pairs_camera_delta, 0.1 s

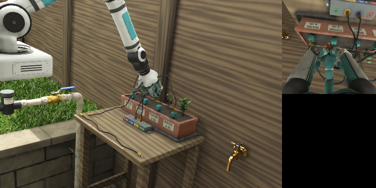R 75 -2 1435, 38 70 60, 6 -67 74, 12, tips 0 -15 147, 14 -2 148, 4 4 140, 13 -17 93, -6 -4 141. Camera 1432, 10 -95 -31

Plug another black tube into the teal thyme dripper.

position x=+10 y=+0 z=+30 rotation rx=+6.6 ry=+4.8 rz=+2.0 grip=-1 thumb thumb_x=+0 thumb_y=+9 thumb_z=-5 index index_x=-12 index_y=+1 index_z=-6 middle middle_x=-12 middle_y=-15 middle_z=-15 ring ring_x=+0 ring_y=+0 ring_z=+1 little little_x=+18 little_y=+8 little_z=-16
